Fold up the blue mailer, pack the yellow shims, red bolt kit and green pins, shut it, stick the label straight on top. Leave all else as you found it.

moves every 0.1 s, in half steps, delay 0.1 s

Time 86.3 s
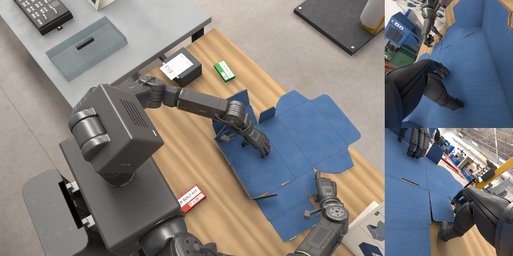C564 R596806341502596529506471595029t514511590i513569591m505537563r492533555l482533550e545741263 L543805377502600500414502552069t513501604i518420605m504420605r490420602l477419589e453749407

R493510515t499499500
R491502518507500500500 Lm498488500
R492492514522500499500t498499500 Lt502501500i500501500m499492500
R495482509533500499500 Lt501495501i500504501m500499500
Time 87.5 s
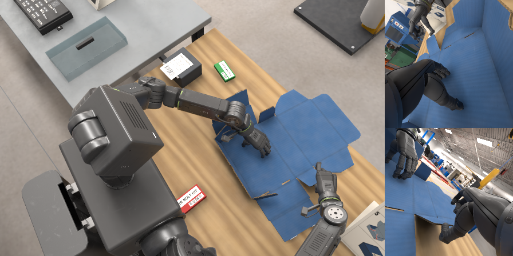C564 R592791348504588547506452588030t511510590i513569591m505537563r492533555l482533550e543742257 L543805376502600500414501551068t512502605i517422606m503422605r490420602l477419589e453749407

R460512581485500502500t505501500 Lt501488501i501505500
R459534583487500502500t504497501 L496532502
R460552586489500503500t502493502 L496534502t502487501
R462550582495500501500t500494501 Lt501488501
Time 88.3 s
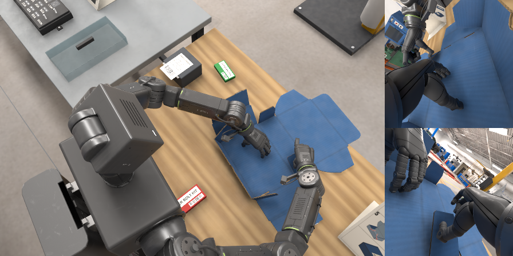C564 R579800371502593537506463593031t515509591i513569591m505537563r492533555l482533550e545742274 L543805377501600500414501551068t512502605i518422606m503421605r490420602l477419589e453749407

Rt499500500 L495530501t500493501i500502500m500501501
Rt498500500 Lt501491501i500503500
Rt498501500 Lm500501501
R504496498 Lt501492501
R517472475
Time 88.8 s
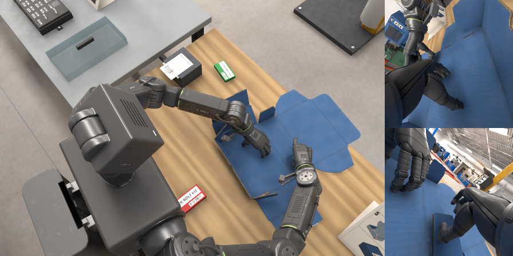C564 R579801372502593537506462592031t513509591i513569591m505537563r492533555l482533550e544743276 L543805377501600500414501551068t512502605i518422605m503421604r490420602l477419589e454749407

R531446449e530464439 Lt500493501i500502501
R542440420498498499500 Lt500494501m500500501
R541450401 Li500501500
R528468388497494501500t501501500 Lt500492501i500502500m500501501
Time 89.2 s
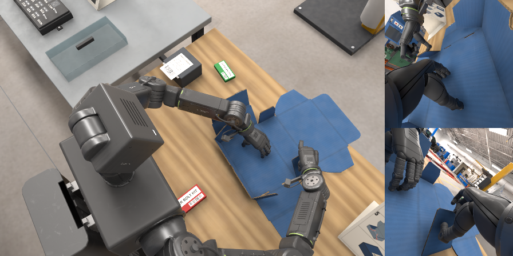C564 R583794365503593537506463593031t512509591i513569591m505537563r492533555l482533550e547739267 L543805377501600500414501552068t512502605i518422606m503421605r490420602l477419589e453749407

R512482381495490501500 Lt500489501i500504500
R500490376495486501500
R495496373493486503500 Lt500490501i500503501
R491510375492484502500e482480414 Lt500492501i500502501
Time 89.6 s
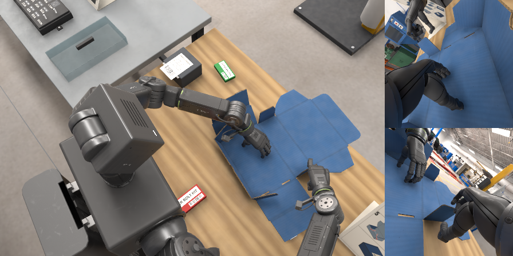C564 R586790345502594535501465594030t513510591i513569591m505537563r492533555l482533550e547735251 L544805377501600500414501551068t512502605i518422605m503422604r490420602l477419589e453749407

R489524379493484500500e479484426
R486542384495484501500e475492438 Li500502500
R485552390495484501500 Lt501489501i500504500
R484558404495486501500 Lt501488500m500502500
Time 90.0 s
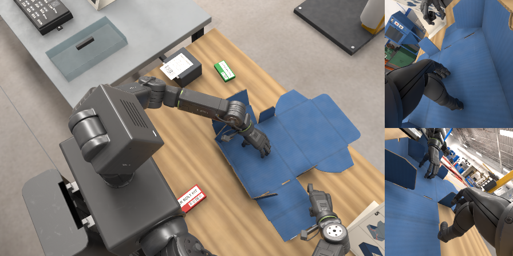C564 R584793324499595532493468595030t513510591i513569591m505537563r492533555l482533550e543732237 L543805377501600500414501551068t512502605i517422606m503422605r490420602l477419589e453749407

R488560423495488501500 Lt501488501
R492558451 Lt501490501i500503501m500501501
R496554479 Lt501492501i500502501
R495538501 Lt501494501i500501500m500500501
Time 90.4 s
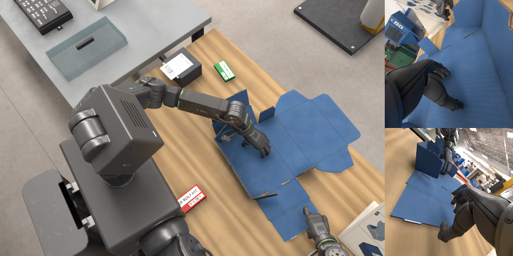C564 R582802309496596529487471595030t513510591i513569591m505537563r492533555l482533550e540734233 L543805376501600500414501551068t512502604i517422605m503421604r490420602l477419589e453749407

R494520513 Lt501495501
R494506517 Lt501496501
R491504518t499499500 Li500499500
R493504515 Lt501496500
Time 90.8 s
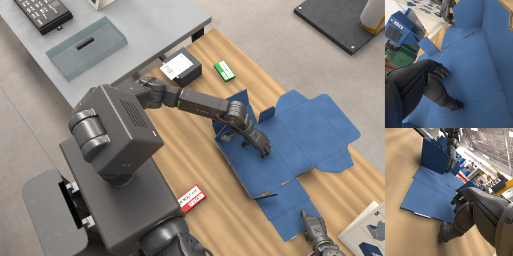C564 R581807309496596528486471595029t513511591i513569591m505537563r492533555l482533550e539737235 L543805376501600500414501551068t512503604i517422605m503422604r490420602l477419589e454749407

Rt500499500 Lt501497500m500499501
Rt501500500
Rt502501500
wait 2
R497490510t503501499
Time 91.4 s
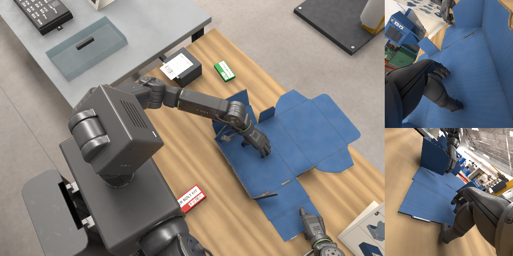C564 R580807310496596528486472595031t511509591i513569591m505537563r492533555l482533550e539737235 L543805376501600500414501552068t512503604i517422605m503422604r490420602l477419589e453749407

R495476511
R495462516t503502499
R491458518
R488458523t503503499
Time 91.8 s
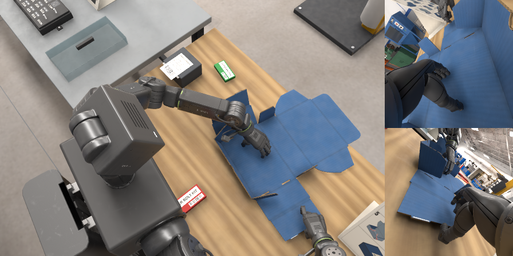C564 R580803311497596528486472595032t512508591i513569591m505537563r492533555l482533550e539735233 L544805376502600500414501552068t512503604i517422605m503422604r490420602l477419589e453749407

R486460527
R486462531t504504499
R484466535t504504498e509482496
R482470538
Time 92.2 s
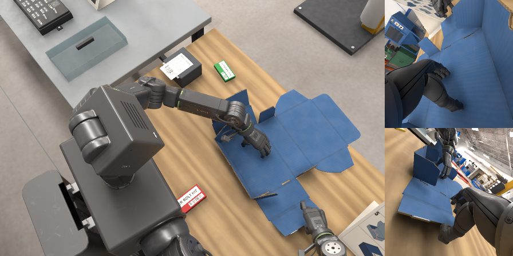C564 R579795314497596528486472595031t512509591i513569591m505537563r492533555l482533550e540731231 L543805376502600500414501552068t512503604i517422605m503422604r490420602l477419589e453749407

R479474539t504504499
R483486532t503503499
L493530503
hold
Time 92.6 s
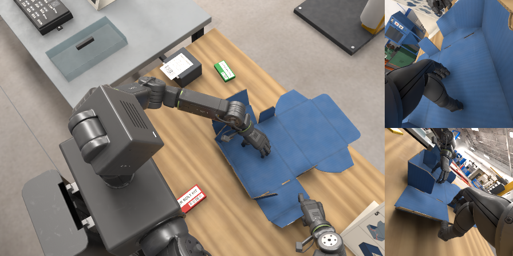C564 R576790318496596528486472595027t513513590i513569591m505537563r492533555l482533550e542728231 L543805376501600500414501551068t512503604i517422605m503421604r490420602l477419589e453749407

Rt502499500
R498508508502500501500t502498500
Rt502497500
hold
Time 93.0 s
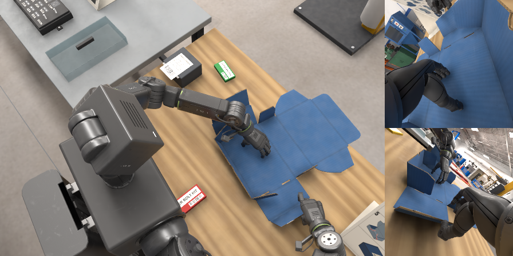C564 R576790318496596528486472595027t514513590i513569591m505537563r492533555l482533550e542728231 L543805376501600500414501551068t512502604i517422605m503421604r490420602l477419589e453749407

R503516495t501497500
R519534465
R530560446t501497500
R528586449
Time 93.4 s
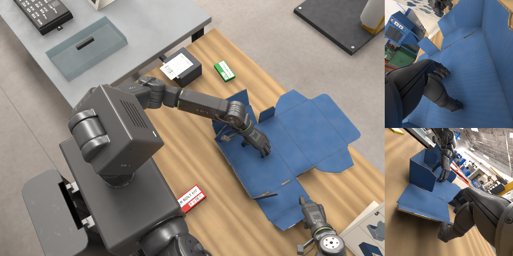C564 R578793315496596528486472595030t514510591i513569591m505537563r492533555l482533550e541729231 L543805376501600500414501551068t512502604i517422605m503421604r490420602l477419589e453749407

R516586474503500499500t500499500
R497560510507500500500t499500500
R481520535512500503500
R478476543517502503500t499501500e495502497
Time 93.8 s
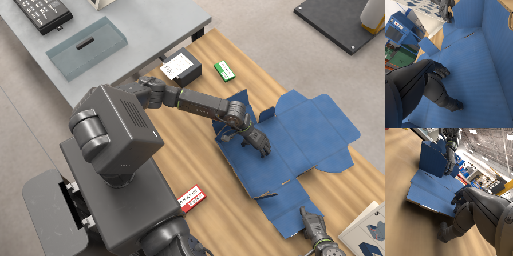C564 R580805311495595531486468594031t514509591i513569591m505537563r492533555l482533550e539736234 L543805377501600500414501552069t512502604i517422605m503421604r490420602l477419589e453749407

R478444540517502503500
R480426541513500501500
R476422547511500502500
R471426555509500501500
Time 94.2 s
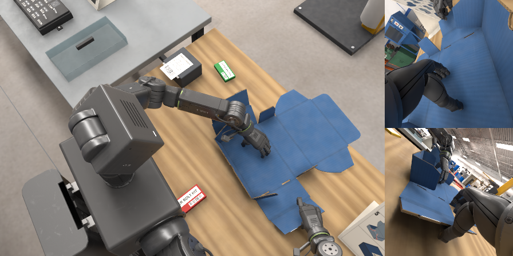C564 R576796319495592540487460591030t513510591i513569591m505537563r492533555l482533550e538735233 L543805376501600500414501552068t512502604i517422605m503421604r490420602l477419589e453749407

R467432562506500501500
R465438570502500501500
R462446575497500501500
R460454581493500500500e536474529
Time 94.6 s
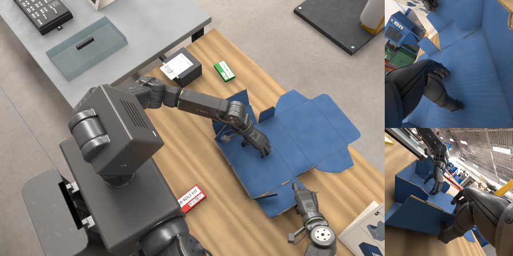C564 R570784329495591542487458590032t512508592i513569591m505537563r492534555l482533550e540732231 L543805376501600500414501552068t512502604i517422605m503421604r490420602l477419589e453749407

R457464586488500500500t501502499
R456472588488500500500t501503499
R454482591489500498500m500499499
R455492590491500499500t501503499m500499499
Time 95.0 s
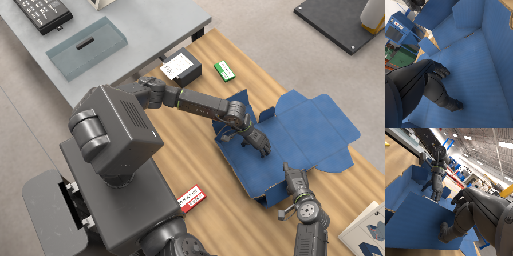C564 R563778342495593536486464592030t513510591i513569591m505537563r492533555l482533550e547728237 L543805376501600500414501551068t512502604i517422605m503421604r490420602l477419589e453749407

R458504585500500500500t501501499
R464522567517498503500
R475532548526500504500
R487528525521502504500 L495532501
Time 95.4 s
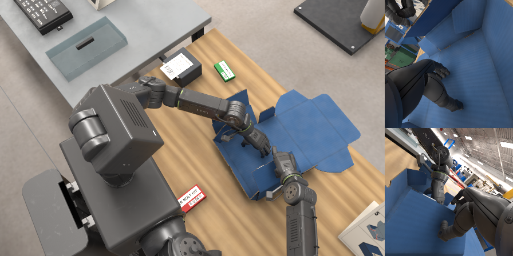C564 R556779356494592538486461591028t514512590i513569591m505536562r492533555l482533550e550730248 L543805377501600500414501552069t512502604i517422605m503421604r490420602l477419589e453749407

Rt499498500 L495530501
Rt499497500
hold
Rt500497500
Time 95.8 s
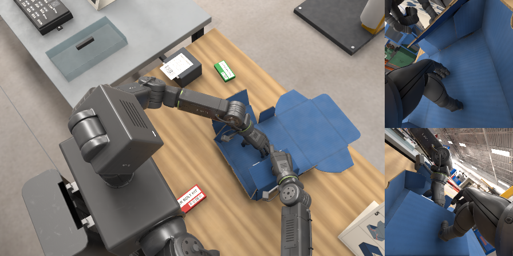C564 R554781358494589545487455588028t513512590i513569591m505536562r492533555l482533550e547735249 L543805377501600500414501551069t512502604i517422605m503421604r490420602l477419589e453749407

Rt500497500
Rt500496500
R510492487494500499500t501504500i501495500
R524468465480500497500
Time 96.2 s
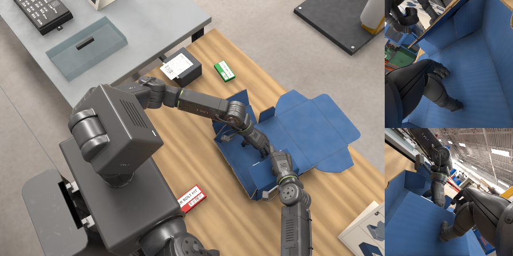C564 R554781358494589545487455588028t513511591i513569591m505536562r492533555l482533550e547735249 L543805377501600500414501552069t512502604i517422605m503421604r490420602l477419589e453749407

R538452441472500497500i501495500e529424464
R548450421470500496500t500503500i500495500e520424451
R554448423474498496500i500496500e512434453
R556442438480496497500t499499500i500498500
